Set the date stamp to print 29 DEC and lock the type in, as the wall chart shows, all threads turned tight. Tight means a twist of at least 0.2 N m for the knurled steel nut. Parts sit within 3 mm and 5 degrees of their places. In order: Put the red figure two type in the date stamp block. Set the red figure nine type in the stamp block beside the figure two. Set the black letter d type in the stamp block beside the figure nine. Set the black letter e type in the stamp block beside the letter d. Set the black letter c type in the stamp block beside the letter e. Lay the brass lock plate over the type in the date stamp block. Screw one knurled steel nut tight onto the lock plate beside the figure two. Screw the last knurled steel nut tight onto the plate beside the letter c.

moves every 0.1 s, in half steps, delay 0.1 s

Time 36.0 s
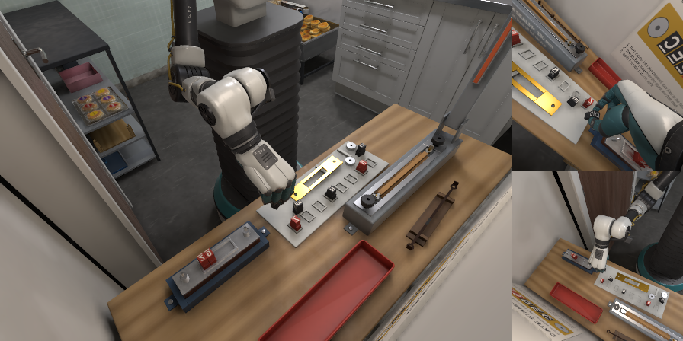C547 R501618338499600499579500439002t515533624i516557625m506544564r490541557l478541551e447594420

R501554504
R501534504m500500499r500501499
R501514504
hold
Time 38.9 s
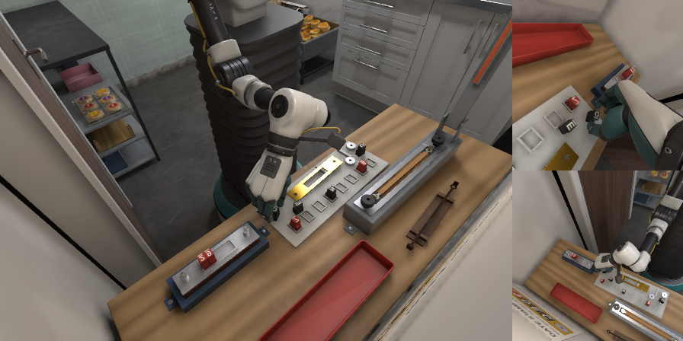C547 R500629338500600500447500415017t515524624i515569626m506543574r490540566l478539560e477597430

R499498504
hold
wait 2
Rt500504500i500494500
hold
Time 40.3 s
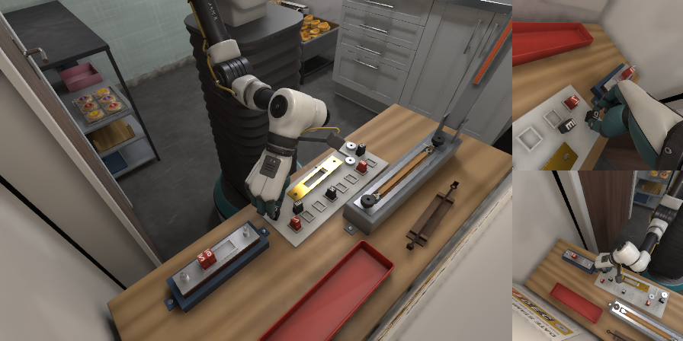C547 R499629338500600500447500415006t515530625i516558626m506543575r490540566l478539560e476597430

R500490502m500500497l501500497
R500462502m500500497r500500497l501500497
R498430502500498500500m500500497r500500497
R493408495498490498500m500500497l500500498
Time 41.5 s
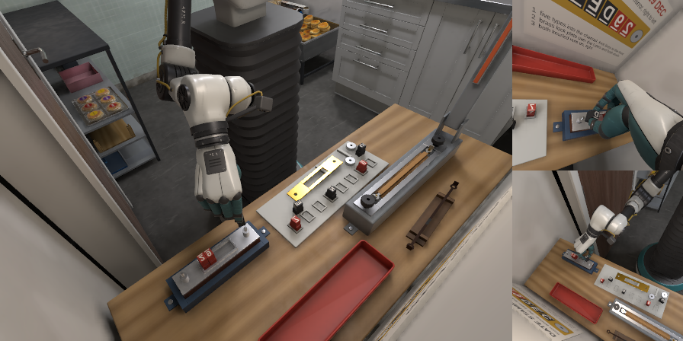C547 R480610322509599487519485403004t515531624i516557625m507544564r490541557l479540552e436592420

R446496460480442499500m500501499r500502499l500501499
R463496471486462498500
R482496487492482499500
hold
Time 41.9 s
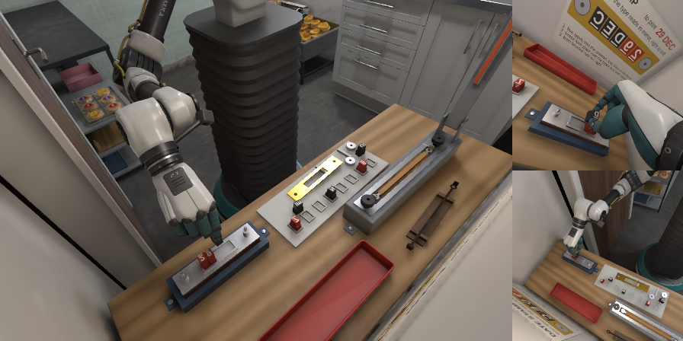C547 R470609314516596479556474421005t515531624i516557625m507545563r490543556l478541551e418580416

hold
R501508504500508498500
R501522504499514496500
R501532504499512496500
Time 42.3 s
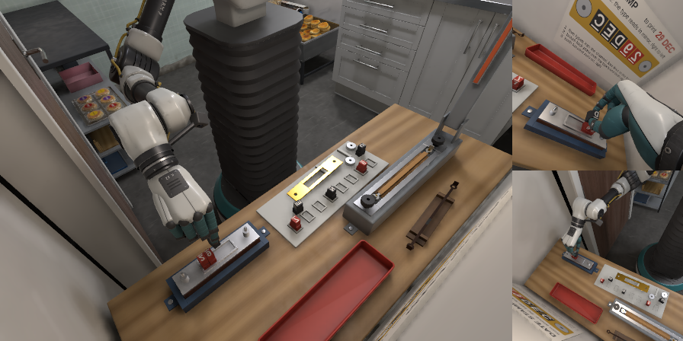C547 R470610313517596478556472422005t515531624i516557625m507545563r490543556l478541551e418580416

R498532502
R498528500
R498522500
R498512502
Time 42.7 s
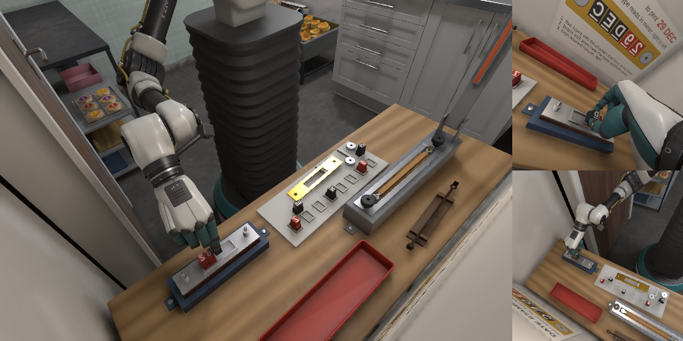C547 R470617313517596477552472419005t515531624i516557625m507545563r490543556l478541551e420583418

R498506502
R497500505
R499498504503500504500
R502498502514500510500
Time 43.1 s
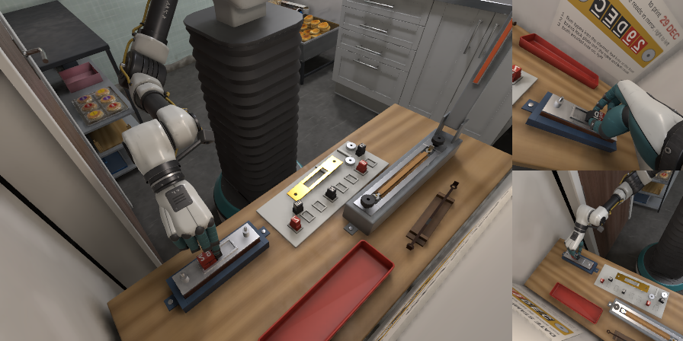C547 R469619313517596477552471419005t515531624i516557625m507545563r490543556l478541551e420584418

R508498497523500519500
R509500493528500522500
R509502493528500522500
R508500497518500515500
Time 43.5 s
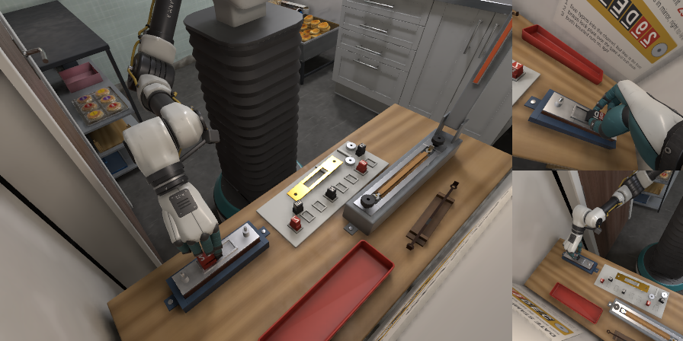C547 R470620312507599489554487417005t515532624i516558625m507545563r490543556l478541551e429584413

R504500501509500507500
R501498504
hold
R500496502500500502500
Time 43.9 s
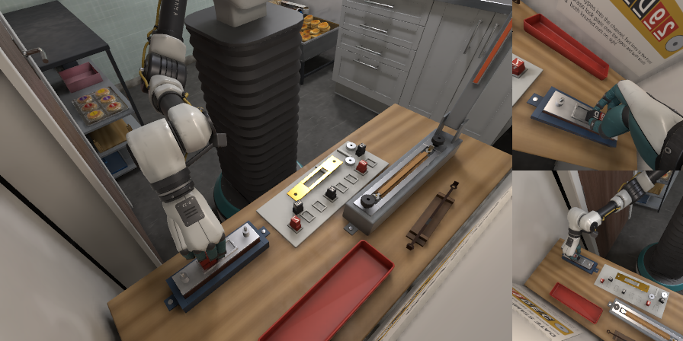C547 R470621312501600498554498416005t515532624i516558625m507545563r490543556l478541551e437582409

hold
hold
R501496504
Rt501506499i501493498
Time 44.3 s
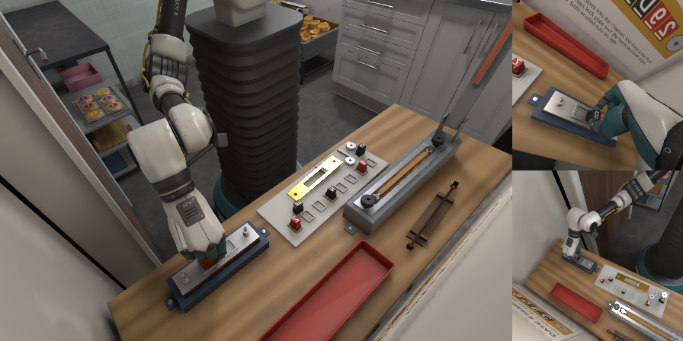C547 R470621312500600499554499416005t515532624i516557625m507545563r490543556l478541551e437582409

Rt500499500i500499500
Rt500498500i500502500
Rt500496500i500504500
Rt500493500i499510499m500500502r500499502l500499501
Rt500493500i499511499m500497504r500497503l501498505
Rt500498500i499507500m500500505r500499505l500499504
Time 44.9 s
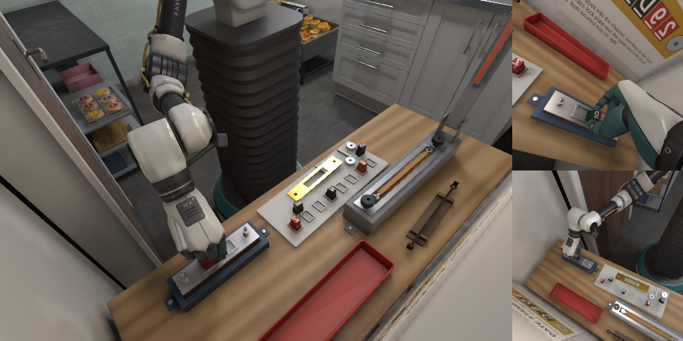C547 R470621312500600499554499416011t515527624i516562625m507545563r490543556l478541551e437582409

Rm500498508r500499504l501498504
R503478506500498500500m499500506r500501505l501499505
R509448509500494500500i500499500m499500502r500499505
R530440522500474500500m500500502r500499504
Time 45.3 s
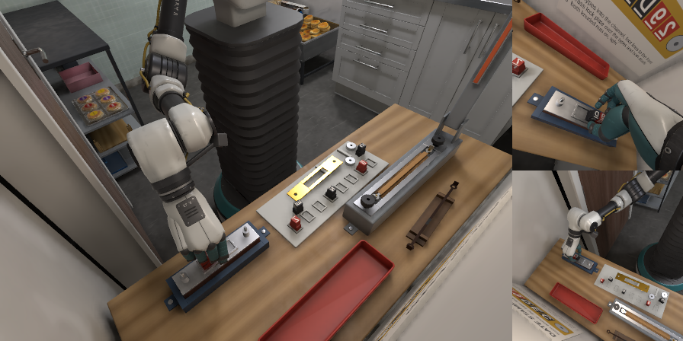C547 R470620312500600499555499416016t515525624i515570625m507543571r490541561l479539556e437582409

R561462546500442500500m500500502r500499503
R586486562500420500500m500500502
R599496568500412500500m500501502
R599496568502412500500
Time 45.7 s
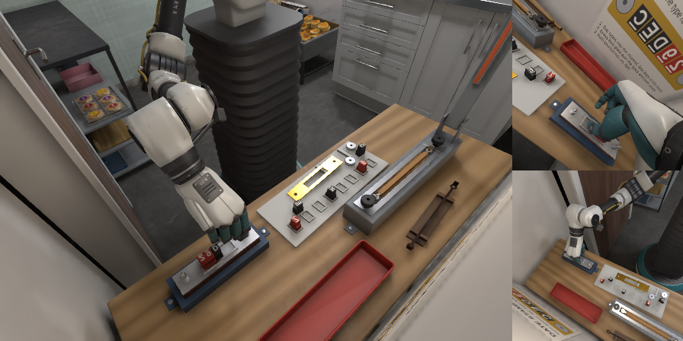C547 R481612319500600499580499440016t515525624i515569625m506543573r490540566l479539559e438581408

R599496568502410500500
R597498569502410500500
R595502569502412500500
R579514559502428500500
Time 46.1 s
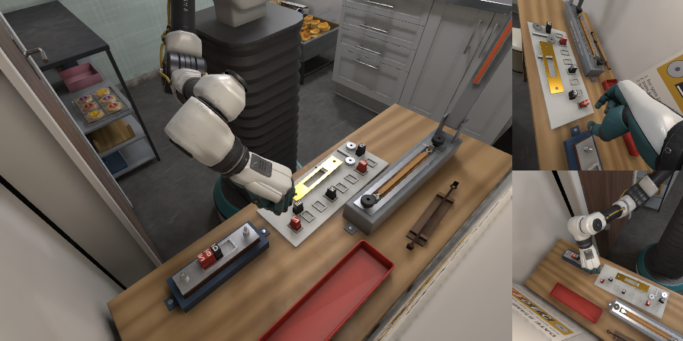C547 R501613333500600499600500497016t515525624i515569625m507543574r490540566l479539559e453579405

R552536539500452500500
R526542523500474500500
R508524511
hold
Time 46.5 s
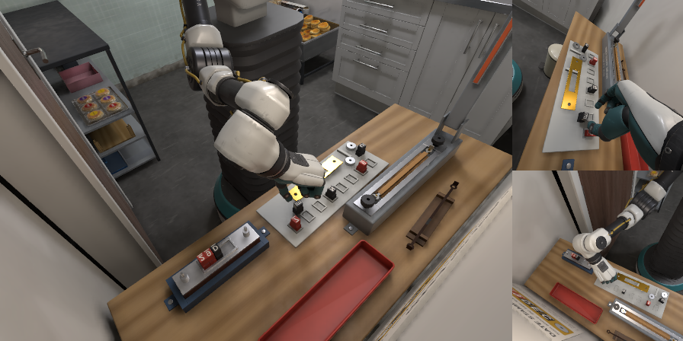C547 R513619341500600500594500535016t515525624i515569625m507543574r490540566l479539559e467577404

R500496502500500500500
hold
hold
R501512506
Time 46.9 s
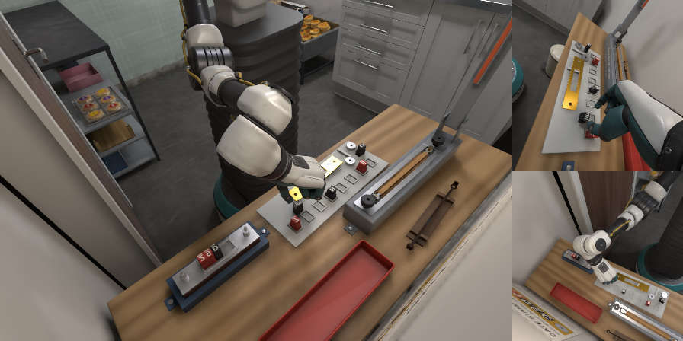C547 R513620341500600500593500536016t515525624i515569625m507543574r490540566l479539559e467576404

R501528510
R501542510
R501538506
R500524502
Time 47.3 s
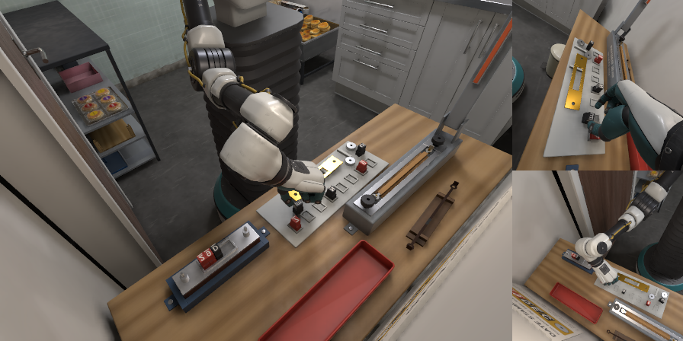C547 R513625342500600501593500536016t515525624i515569625m507543574r490540566l479539559e468578405

R500506502
hold
hold
hold
Rt500503501i500495500
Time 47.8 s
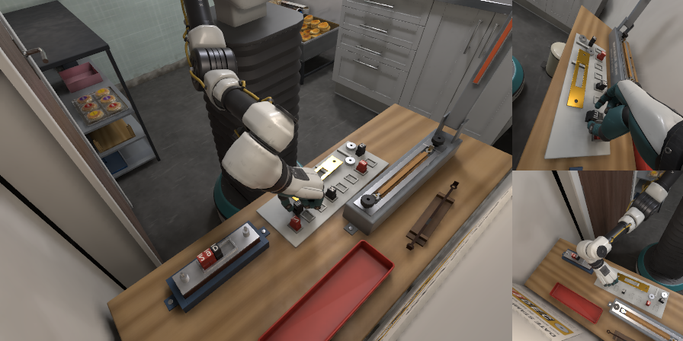C547 R513629342500600500593500536016t515525624i515569625m507543574r490540566l479539559e468578405

hold
Rt500504500i500495500
Rt500505500i500495500
Rt500505500i501495500
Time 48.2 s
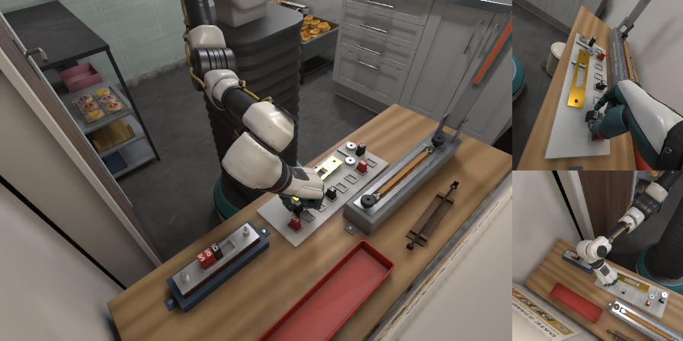C547 R513629342500600500593500536010t515528624i515564625m507544574r490540566l479539559e468578405

Rt500504500i501495500
Rt500505500i501495500
Rt500503499i500497499
Rt501508497i501492497m500500498r500500498l500501499
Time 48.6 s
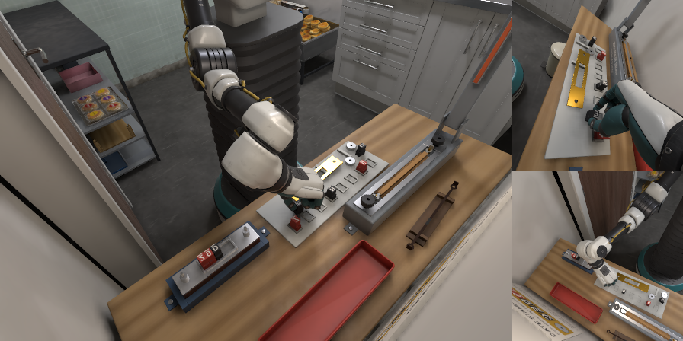C547 R513629342500600500593500536005t515532625i516560626m507544574r490540566l479539559e468578405

Rt501513495i502487495m500500497r500500497l500500497
R501480504t501514495i502486495l501500497
R501452504t501514496m500500497r500500497l501500497
R498424500498504500500m500500497r500500497l501501497
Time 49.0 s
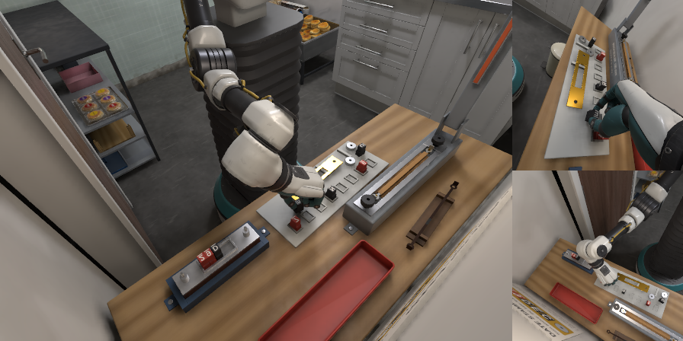C547 R513627342500600500593500536003t515533624i516559625m507544571r490540563l479539557e468578405

R492410499498508500500m500500497
R474420488497524496500m500500497r500500497l500500498
R445444470493548493500m500500497r500500497l500500498
R421470457492568489500
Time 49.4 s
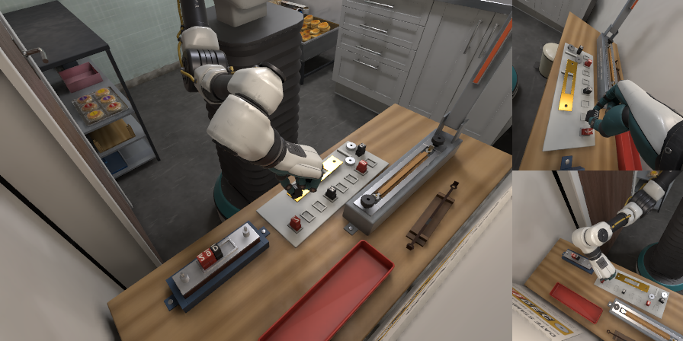C547 R510611340501600498597499524003t515533624i516559625m507544568r490540560l479540554e463578405

R414486452492576485500m500500497r500501498l500501498
R412494448491580483500
R412496448493582481500
R416496450493580479500m500501498r499501499l500501499
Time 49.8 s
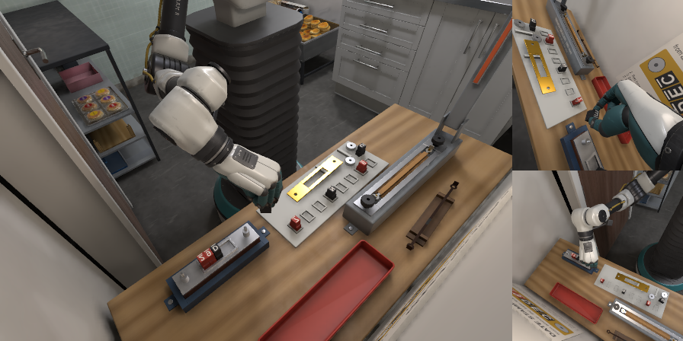C547 R493609329508599490595489472003t515534624i516559625m507544565r491541558l479540552e439582409

R414498450495580479500
R423498455497570478500
R434498461497560480500r500501499l500501500
R456498474498540486500
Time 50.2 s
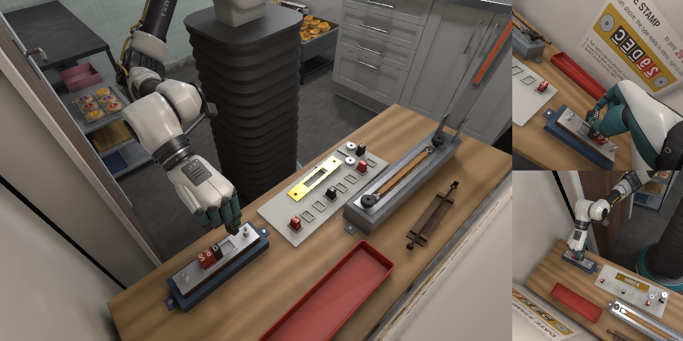C547 R476609318515597481566476429004t515534624i516559625m507545563r490541557l478541551e421581415

R480498489499520494500
hold
hold
hold
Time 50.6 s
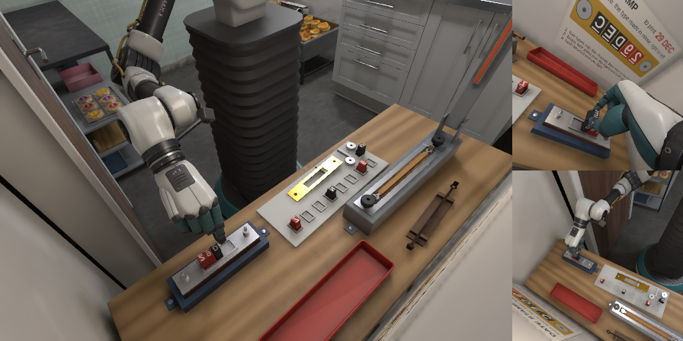C547 R472609315517596478555473421004t515534624i516559625m507545563r490542556l478542551e417581417

R501508506498506498500
R499522506495510495500
R499534506
R501534504498504498500
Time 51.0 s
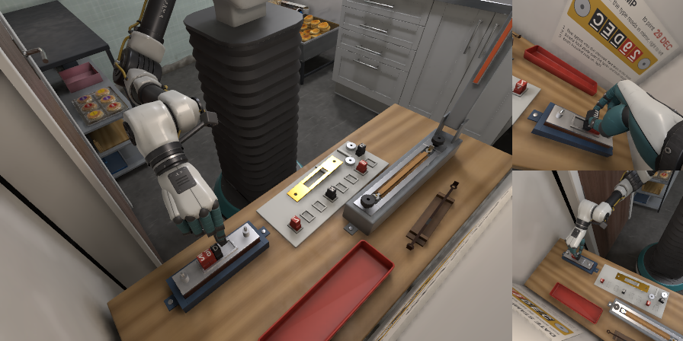C547 R472612316518595476551470419004t515534624i516559625m507545563r490542556l478542551e417583419

R500528502
R498522500
R496514501
R498506502
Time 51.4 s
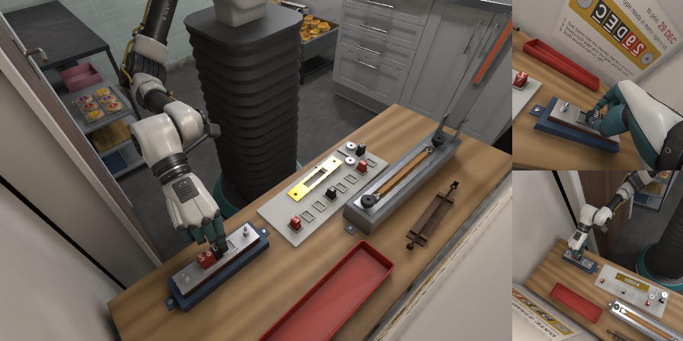C547 R472618315518595475550470419004t515534624i516559625m507545563r490542556l478542551e419585420

R499500504
R499498504505500503500
R502496500514500510500
R505498495523500519500
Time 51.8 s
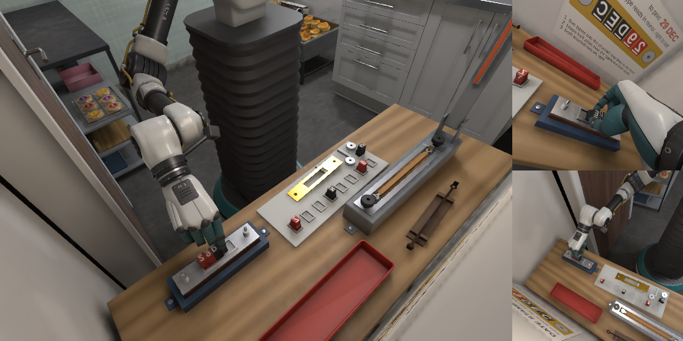C547 R471619316517596477551472418004t516534624i516560625m507545563r490542556l478542551e419586420

R509500493528500522500
R511500492527500520500
R510500497518500515500
R506498499
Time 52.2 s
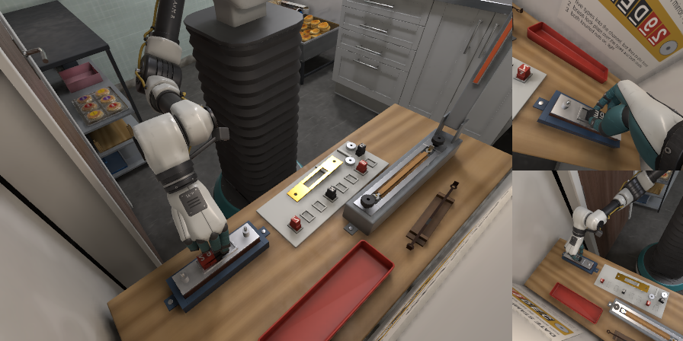C547 R472620314505600493553492416004t516534624i516560625m507545563r490542556l478542551e432585413

R500498502503500504500
hold
hold
Rt500510497i502490497r500501500
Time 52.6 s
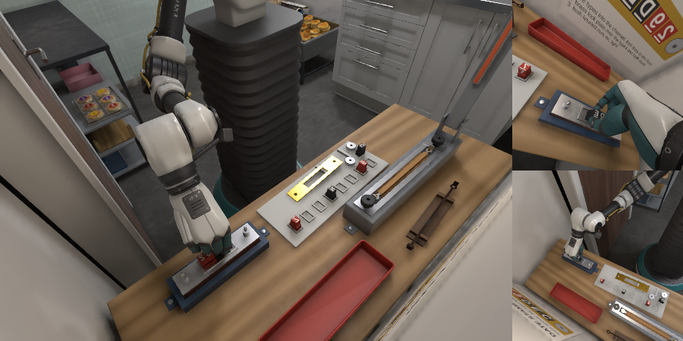C547 R473620314501600497553497415004t516534624i516560625m507545563r490542556l478542551e436584411

Rt500503499i501496499
Rt500499500i500501500r500499500
Rt500497500i499503500r500499500
Rt500495500i499505500
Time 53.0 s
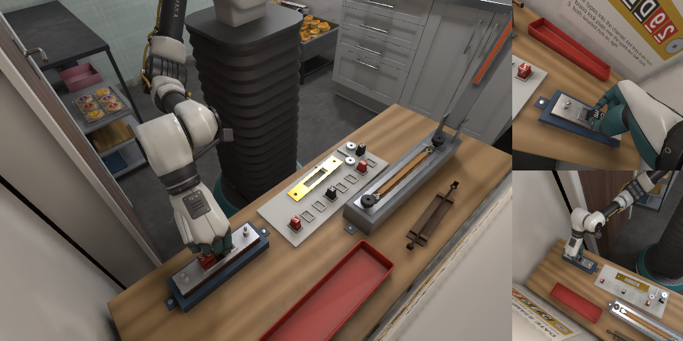C547 R473620314501600497553497415006t515532624i516561625m507545563r490542556l478542551e436584411

Rt500492500i499507500m500498503r500499502l501498502
Rt500494500m500499504r500499506l500499503
Rt500497500m499499508r500499506l500499504
Ri500501500l500499503
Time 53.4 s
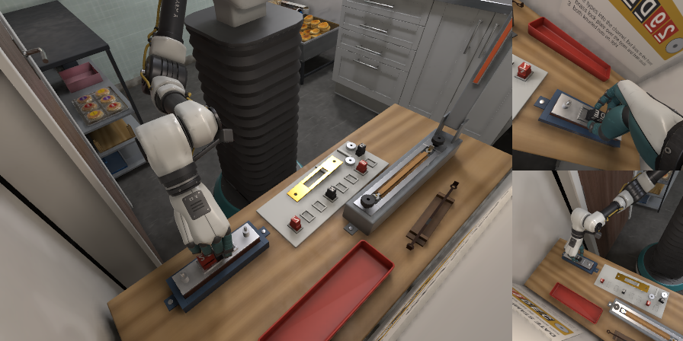C547 R473621314501600497553497415015t515525624i515568625m507544566r490541560l478541553e436584411

Rm500500503r500500502l501498504
R503490504m500500502r500500502
R505466505500504500500m500500502r500500502l501499504
R511442508500512498500r500500502l500500502
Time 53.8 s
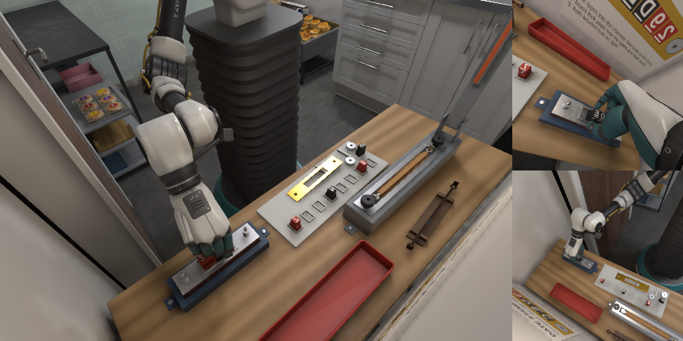C547 R473620314501600497553497415016t515525624i515569626m506543571r490540563l479539557e436584411

R531450522500538498500m500500502r500500502
R554478539502564500500m500500502
R568496549502580500500
R571496546502584500500
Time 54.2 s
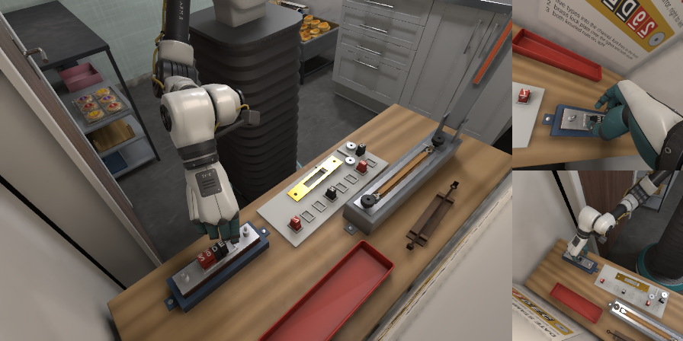C547 R480613319501600498525498403016t515525624i515569626m506543573r490540566l479539559e441588414

R571496546502586500500
R570496546502584500500
R570498546502584502500
R570498546502584502500
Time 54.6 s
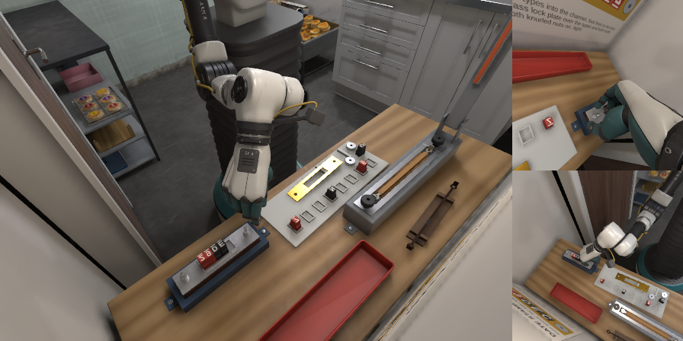C547 R494612328501600498467499406016t515525624i515569626m506543574r490540566l479539559e466593420

R570500546502582502500
R563508543502576502500
R547528533502556502500
R527542520500532500500
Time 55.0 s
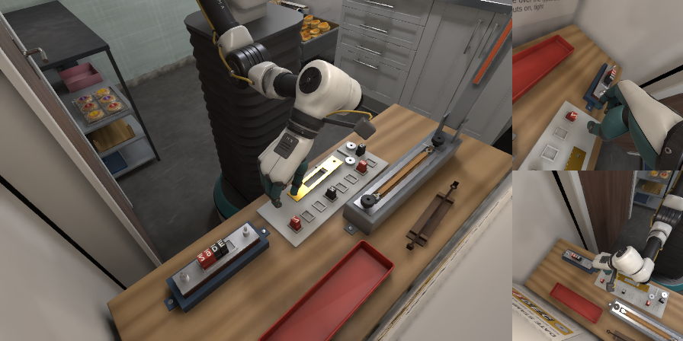C547 R507614336500600499422500437016t515525624i515569626m506543574r490540566l479539559e488586422

R510534511500514500500
hold
hold
hold
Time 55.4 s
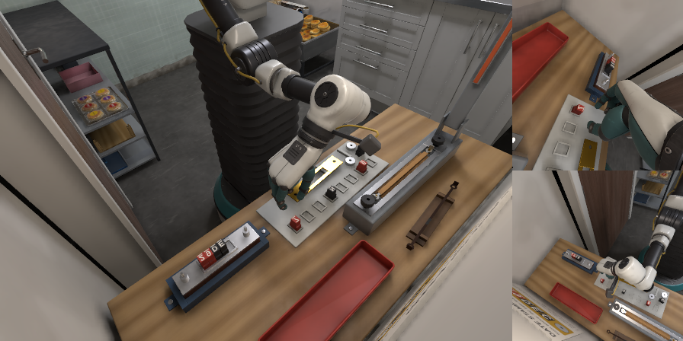C547 R509620338500600500416499445016t515525624i515569626m506543574r490540566l479539559e492584422

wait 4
R500496502
hold
hold
B500503500
B499510500
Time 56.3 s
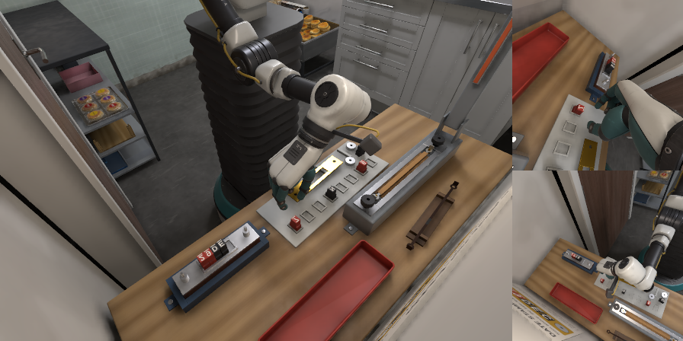C547 R509620338500600500417500445016t515525624i515569626m506543574r490540566l479539559e492583422

B498520500
B497531500
B496541500
B496549500
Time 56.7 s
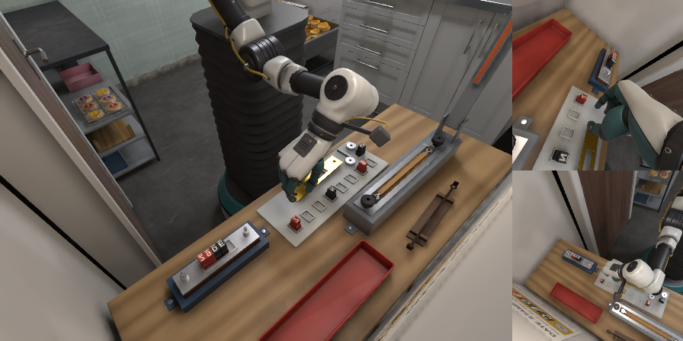C547 R516620344500600500417500445016t515525624i515569626m506543574r490540566l479539559e498583428

R501496504 B495555500
B495559500
B494559500
B494560500
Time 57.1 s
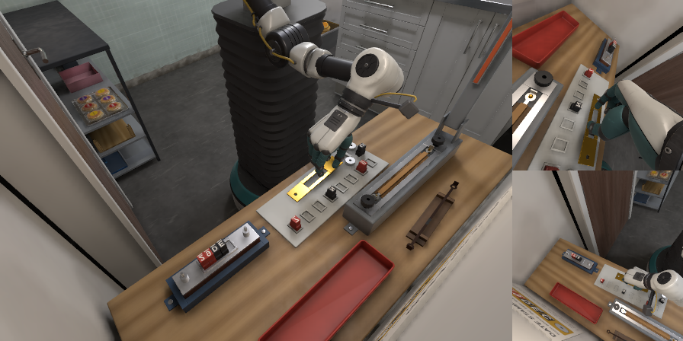C547 R532620359500600500417499445016t515525624i515569626m506543574r490540566l479539559e514583444

B495558500
B495555500
B495550500
B496542500
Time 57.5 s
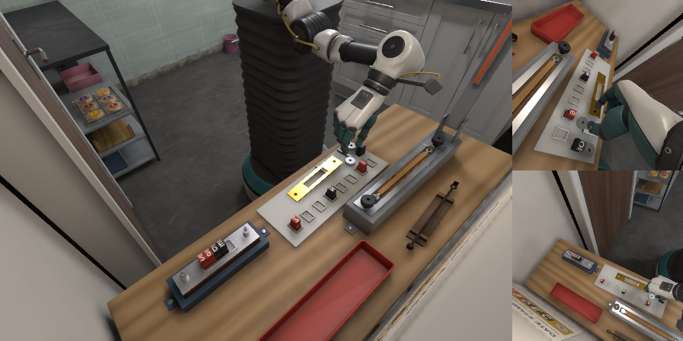C547 R549620377500600500416499445016t515525624i515569626m506543574r490540566l479539559e532583461

B497532500
B498522500
B499511500
hold
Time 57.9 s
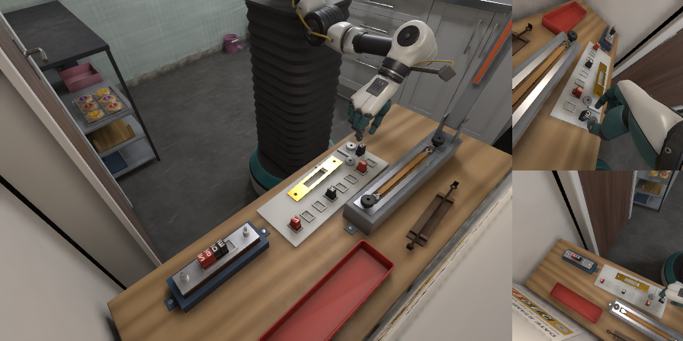C547 R561620388499600499417499445016t515525624i515569626m506543574r490540566l479539559e543583471

hold
hold
hold
hold
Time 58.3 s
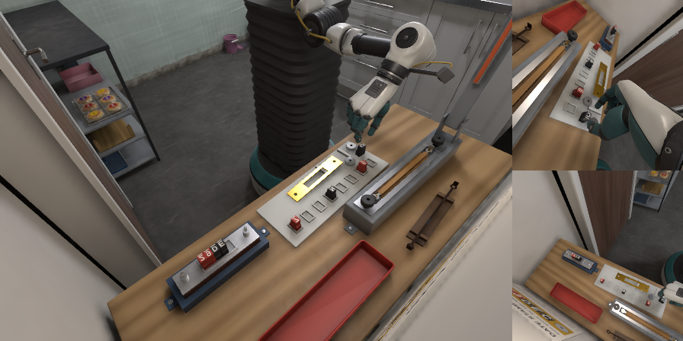C547 R560620387500600500416500445016t515525624i515569626m506543574r490540566l479539559e543583471

hold
hold
hold
hold
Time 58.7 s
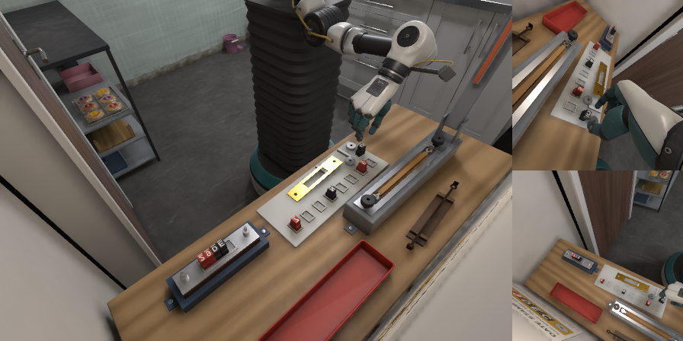C547 R561620387500600500417499445016t515525624i515569626m506543574r490540566l479539559e543583472

hold
R495500497
R493504493
R493514493
